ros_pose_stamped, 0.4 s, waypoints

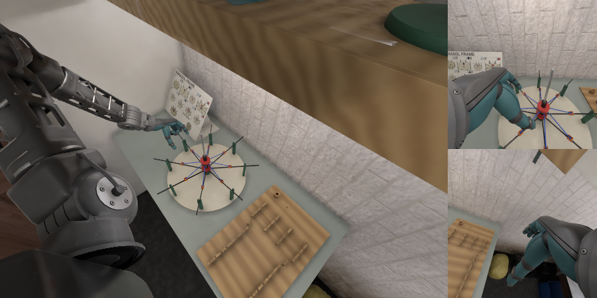R 363 -49 1300, 0 0 -100, 100 0 0, 96, tips 15 -12 123, 21 106 124, 4 106 125, -13 107 122. L 226 633 1055, 32 -38 -87, -77 -64 0, 55, tips 15 1 125, 15 -95 125, 7 -44 74, -10 -40 66. Base. Camera 190 70 1644, 25 58 -78, 92 -40 0
right_pose: {position: {x: 0.3625, y: -0.0488, z: 1.3003}, orientation: {x: -0.707, y: -0.707, z: 0.000, w: 0.000}}
right_gripper: {position: 0.0960}
right_thumb: {thumb_x: 0.0150, thumb_y: -0.0121, thumb_z: 0.1231}
right_index: {index_x: 0.0211, index_y: 0.1057, index_z: 0.1242}
right_middle: {middle_x: 0.0040, middle_y: 0.1063, middle_z: 0.1253}
right_ring: {ring_x: -0.0125, ring_y: 0.1067, ring_z: 0.1216}
left_pose: {position: {x: 0.2260, y: 0.6328, z: 1.0553}, orientation: {x: 0.875, y: -0.413, z: 0.231, w: 0.107}}
left_gripper: {position: 0.0551}
left_thumb: {thumb_x: 0.0147, thumb_y: 0.0009, thumb_z: 0.1246}
left_index: {index_x: 0.0150, index_y: -0.0945, index_z: 0.1255}
left_middle: {middle_x: 0.0066, middle_y: -0.0438, middle_z: 0.0736}
left_ring: {ring_x: -0.0098, ring_y: -0.0398, ring_z: 0.0659}
base: {forward: 0.0000, left: 0.0000, turn_left: 0.000}

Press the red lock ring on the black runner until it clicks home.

finished: true
